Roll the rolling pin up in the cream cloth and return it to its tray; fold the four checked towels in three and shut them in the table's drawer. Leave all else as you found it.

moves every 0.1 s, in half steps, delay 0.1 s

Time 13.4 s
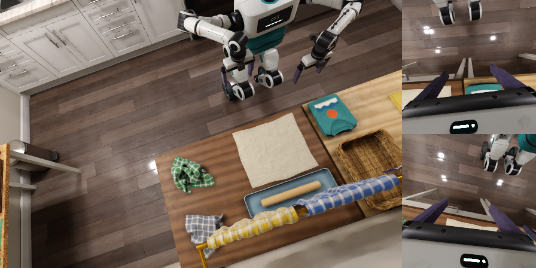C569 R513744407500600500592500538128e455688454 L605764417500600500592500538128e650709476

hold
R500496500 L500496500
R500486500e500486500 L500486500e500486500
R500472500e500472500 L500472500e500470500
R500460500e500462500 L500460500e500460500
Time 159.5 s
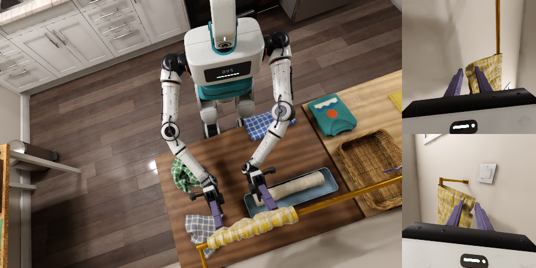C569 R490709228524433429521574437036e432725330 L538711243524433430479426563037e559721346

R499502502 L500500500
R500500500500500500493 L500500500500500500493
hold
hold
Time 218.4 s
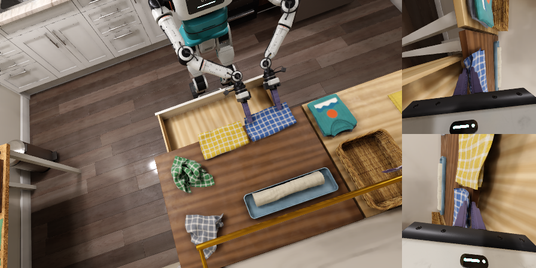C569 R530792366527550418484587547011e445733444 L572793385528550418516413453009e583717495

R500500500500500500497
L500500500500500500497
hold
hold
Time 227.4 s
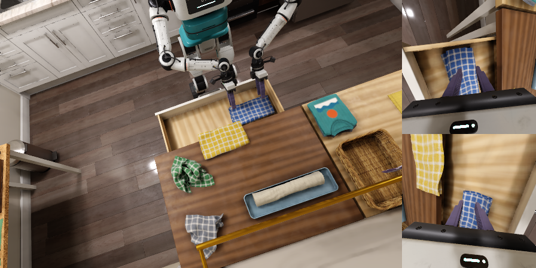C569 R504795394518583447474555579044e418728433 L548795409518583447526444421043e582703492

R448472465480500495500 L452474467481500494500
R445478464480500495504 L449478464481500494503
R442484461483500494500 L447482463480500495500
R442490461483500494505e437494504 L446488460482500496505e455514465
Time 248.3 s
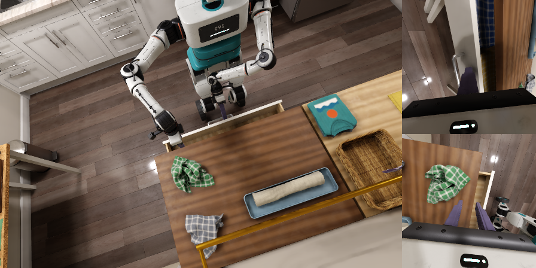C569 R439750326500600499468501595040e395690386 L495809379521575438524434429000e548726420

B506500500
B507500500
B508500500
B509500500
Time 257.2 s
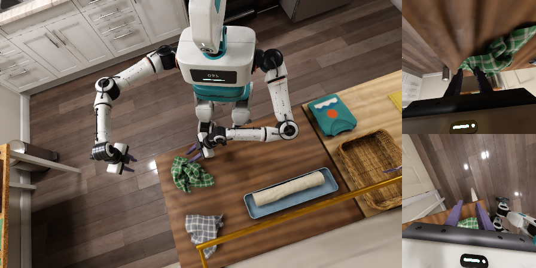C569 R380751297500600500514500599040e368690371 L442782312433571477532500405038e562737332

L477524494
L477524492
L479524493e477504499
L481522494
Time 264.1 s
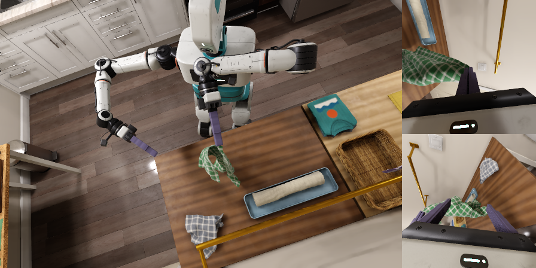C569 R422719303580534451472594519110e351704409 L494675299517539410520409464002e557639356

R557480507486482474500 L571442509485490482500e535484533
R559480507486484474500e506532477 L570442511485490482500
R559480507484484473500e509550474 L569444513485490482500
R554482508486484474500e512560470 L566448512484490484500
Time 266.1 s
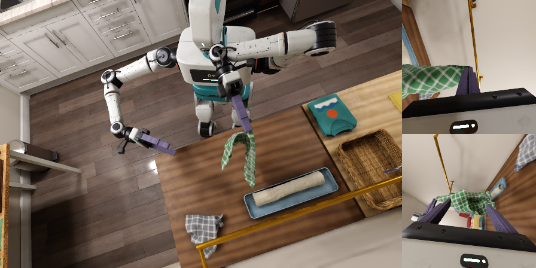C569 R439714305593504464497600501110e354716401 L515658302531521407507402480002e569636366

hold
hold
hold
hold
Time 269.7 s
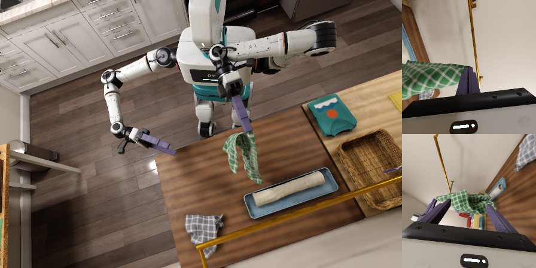C569 R439714305593504464497600501110e354716401 L515658302531521407507402480002e569636366

hold
hold
hold
hold
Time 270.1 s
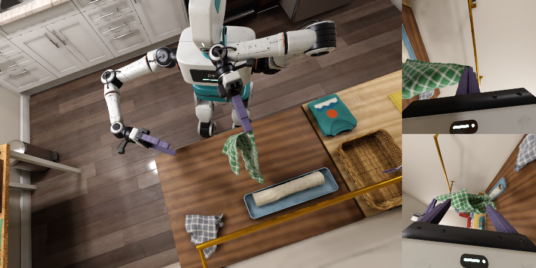C569 R439714305593504464497600501110e354716401 L515658302531521407507402480002e569636366

hold
hold
hold
hold
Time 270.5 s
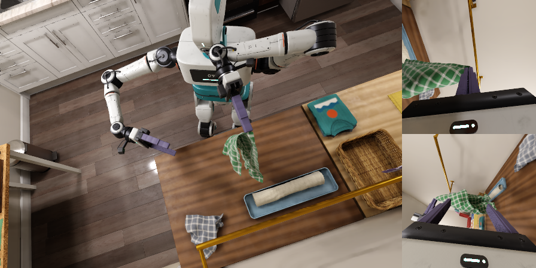C569 R439714305593504464497600501110e354716401 L515658302531521407507402480002e569636366

hold
hold
hold
hold
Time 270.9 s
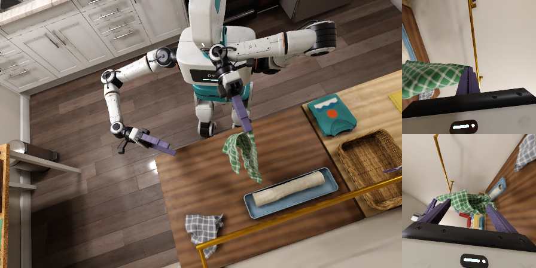C569 R439714305593504464497600501110e354716401 L515658302531521407507402480002e569636366

hold
hold
hold
hold
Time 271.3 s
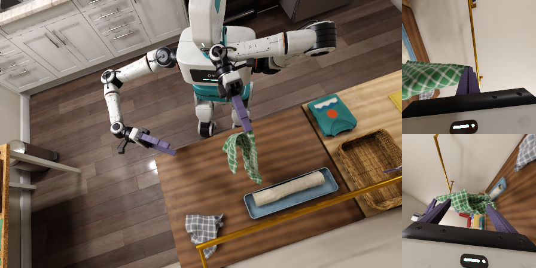C569 R439714305593504464497600501110e354716401 L515658302531521407507402480002e569636366

hold
hold
R504496501508500501497 L502500501498508499500e516494497
R508494501515500501495 L502500501498514499500e534500499
R512494502516498501500e503498491 L504500501500518500500
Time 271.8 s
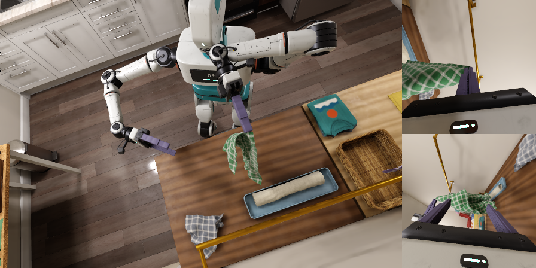C569 R439713305593505464497600505110e354714401 L515658302528520406506402480002e572636365

R512498502519498500492e504508489 L502502501500520500500
R515496501525496502500e504500482 L501500498500524500500
R520492503529496502495e506500477 L501500496500530500500
R523492501531496502500e507500473 L501500496500536500500e582558494
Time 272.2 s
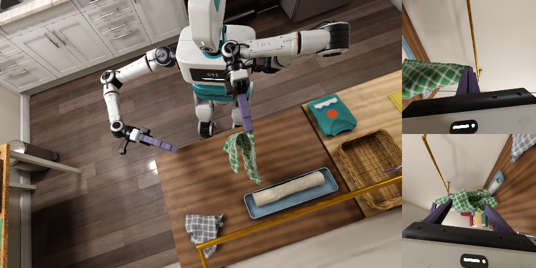C569 R443712306594512467495598522096e355715397 L515658302512521403503402480002e585642366

R521494501533496503495e508498469 L501500496500536500500e582572488
R521492501533496503500 L503500497500536500500
R520492503534496501495 L501500496500536500500
R521492505534496501500 L503500499500534500500
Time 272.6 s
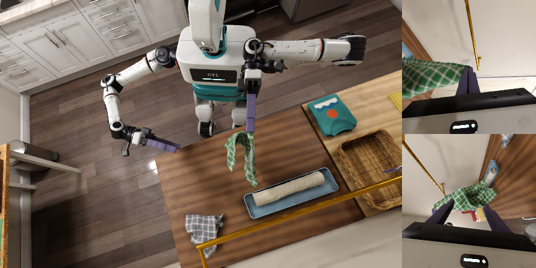C569 R447710306594521474492589545086e357713390 L516658301485521403497402479002e602658366

R522494503533496503495 L502500501500534500500
R520492503533496503500 L502500501500536500500
R520492503533496503496 L502500501500536500500
R520490503532496500500 L502500501500536500500
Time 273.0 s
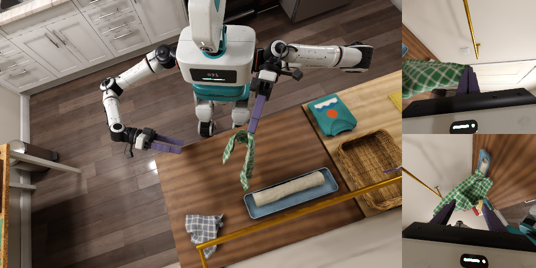C569 R452709307595528484489575565077e359710383 L517659301461521411492402480002e614673370

R520492505532496500495 L501500503498536499500
R520492505533496503500e515478469 L503500503498534499500
R522490503533494503495 L505500504500534500500
R522490503532494500500 L506498502500536500500
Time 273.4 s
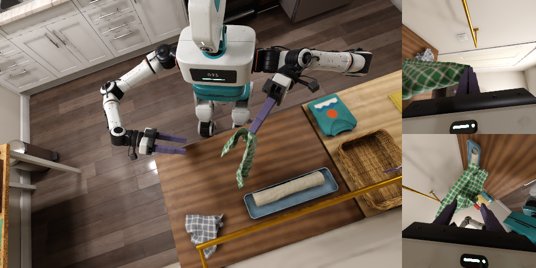C569 R456707308594532494485556581067e363707376 L517659302439521424487402484002e619685375

R520490503532496500495 L506500502500536500500
R520490505533496503500 L505500504498534499500
R520490505533496503495e527500465 L504500506498534499500
R520490503533496503500 L504500506498536499500
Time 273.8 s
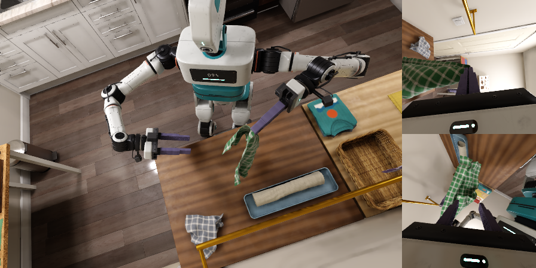C569 R461705309594534506481535592057e368705369 L518658303421521442484402487002e621690377

R520492503531496502500 L504500506501536498500
R518490504525496500500e523508476 L502500505500530500500
R514494503521498501495e522518478 L501498504498524499500
R510496501518498502500e518510483 L501500503498520499500
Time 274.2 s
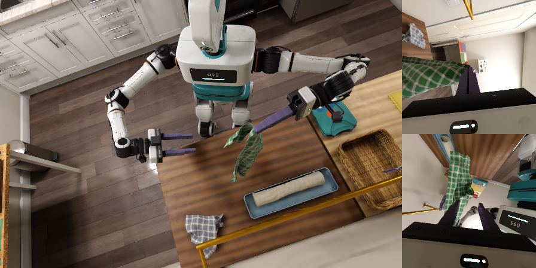C569 R465703309593532516479514597052e374707363 L520658304410521463481402492002e620689374

R510494501516498501500e518508483 L501500503500518500500
R508496501513498500500 L502500501500514500500
R506500502508498501500 L500502500498508499500
R504498501506500500500 L499500502498506499500
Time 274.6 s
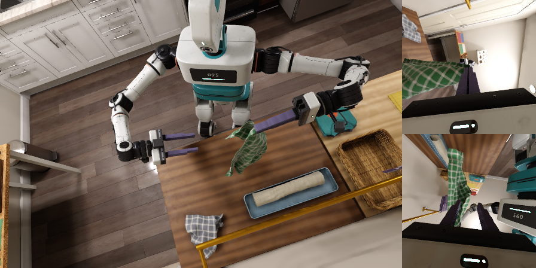C569 R467702309593531521477502597052e377708360 L520658304406521474480402494002e619689371

R504498501506500500500 L499500502500506500500
L500500500
hold
hold
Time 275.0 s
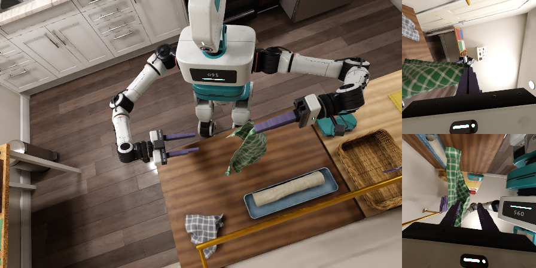C569 R467702310593531522477499597052e377707359 L520658304405521477480402495002e618688370

hold
hold
hold
hold
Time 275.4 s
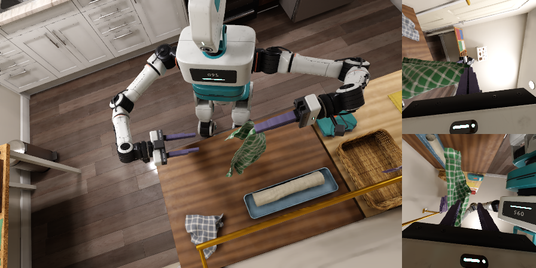C569 R468702310593531522477499597052e377707359 L520658304405521477480402495002e618688370

hold
hold
hold
hold
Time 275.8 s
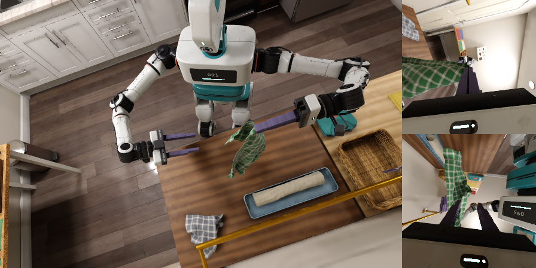C569 R467702310593531522477499597052e377707359 L520658304405521477480402495002e618688370

hold
hold
hold
hold
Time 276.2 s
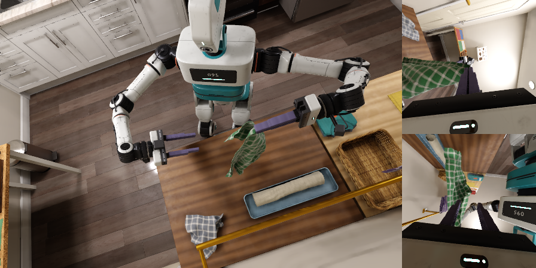C569 R467702310593531522477499597052e377707359 L520658304405521476480402495002e618688370

hold
hold
hold
hold
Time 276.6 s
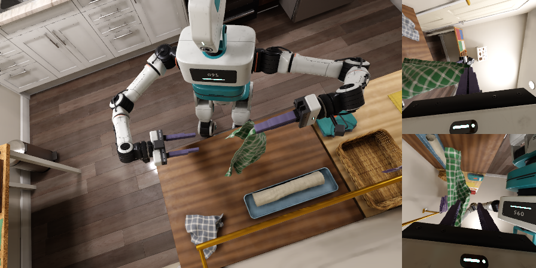C569 R467702310593531522477499597052e377707359 L520658304405521476480402495002e618688370

hold
hold
R506500502500500500497
R528506505
R553514512
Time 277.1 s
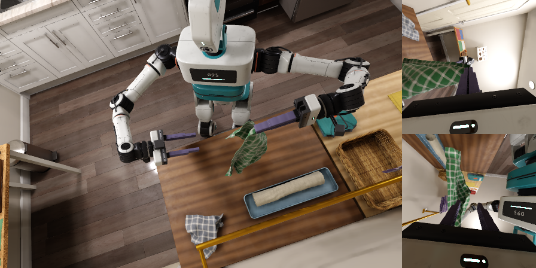C569 R470702310593531522477499597052e378708359 L520658304405521477480402495002e618688370

R565518514
R565520514500500500497e514510490
R565520514e517506487
R559516512e517508489
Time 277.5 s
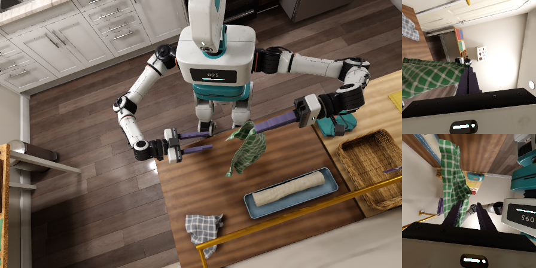C569 R484706313592531523477499597046e381710357 L520658304405521477480402495002e618688370

R537510509e511504491
hold
hold
hold
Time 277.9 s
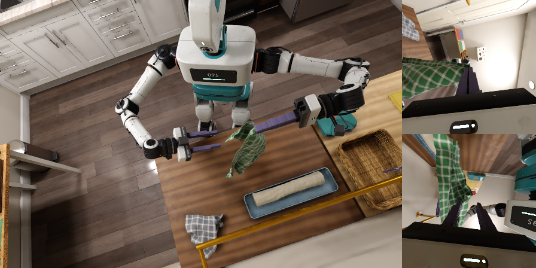C569 R489708314592531522477499597046e383711356 L520658304405521477480402495002e618689370

hold
hold
hold
hold
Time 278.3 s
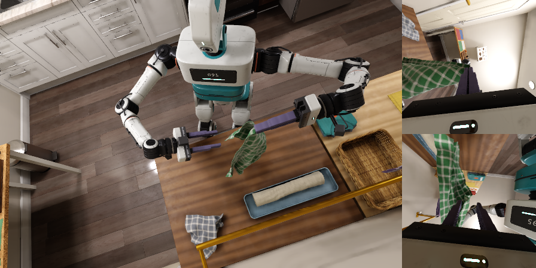C569 R489708314592531522477499597046e383711356 L520658304405521477480402495002e618688370

hold
hold
R518502496
R539504492500500500494
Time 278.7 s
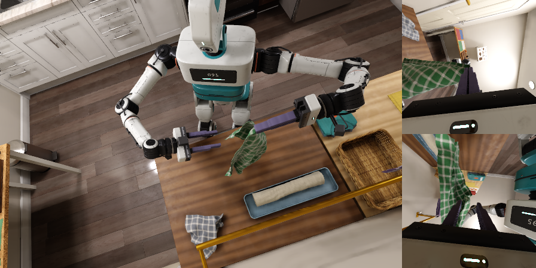C569 R490708314592531522477499597046e384711355 L520658304405521477480402495002e618688370

R544506496
R537508504500500500490
R526508509
R519506506 L500500500
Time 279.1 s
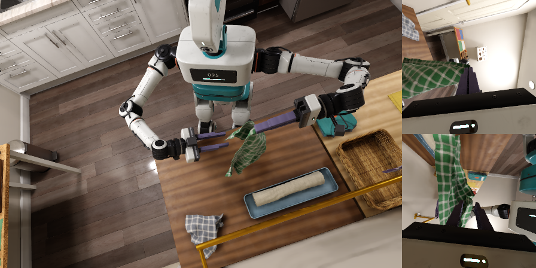C569 R498709315592531523476499597036e388712352 L520658304405521477480402495002e618688370

hold
R504500501
hold
R500500500500500500464
hold
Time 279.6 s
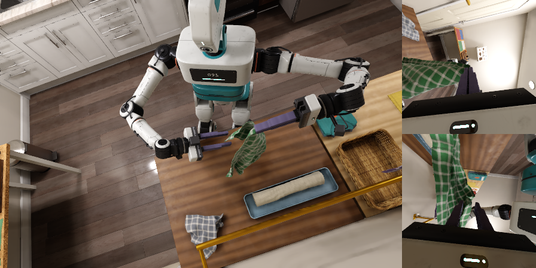C569 R500710315592531523476499597036e388712352 L520658304405521477480402495002e618689370

hold
hold
hold
hold
hold
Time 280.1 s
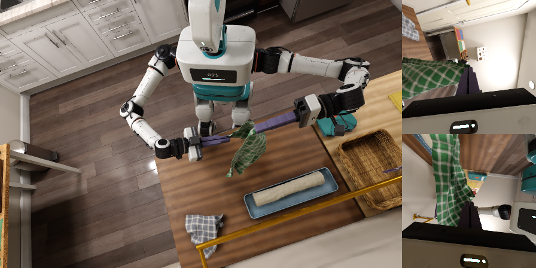C569 R500710315592531523476499597002e388712352 L520658304405521477480402495002e618689370

hold
hold
hold
hold
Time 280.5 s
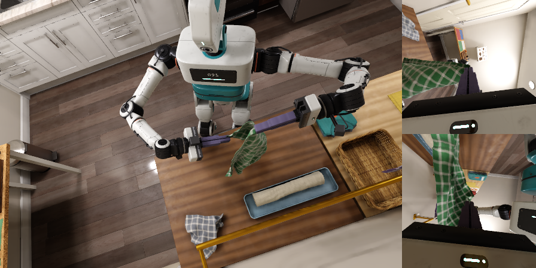C569 R500710315592531523476499597002e388712352 L520658304405521476480402495002e618689370

hold
hold
hold
hold
